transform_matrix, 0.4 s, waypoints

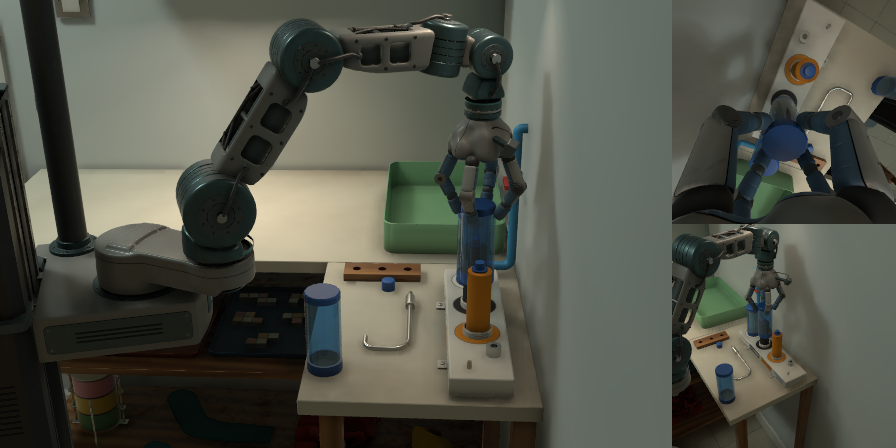R 632 -67 222, 0 -1 -100, -80 60 0, 52, tips 0 -35 157, 35 0 157, 0 36 157, -35 0 157. Base. Camera 150 -1413 812, 16 90 -40, 98 -19 -3
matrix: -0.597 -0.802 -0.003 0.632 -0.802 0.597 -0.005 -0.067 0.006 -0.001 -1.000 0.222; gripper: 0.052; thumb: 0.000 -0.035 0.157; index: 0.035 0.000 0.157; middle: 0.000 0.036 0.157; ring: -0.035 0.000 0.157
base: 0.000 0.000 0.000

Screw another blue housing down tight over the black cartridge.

matrix: -0.596 -0.803 -0.011 0.632 -0.803 0.596 -0.002 -0.067 0.008 0.008 -1.000 0.187; gripper: 0.037; thumb: 0.000 -0.025 0.154; index: 0.018 0.000 0.151; middle: 0.000 0.019 0.151; ring: -0.019 0.000 0.151
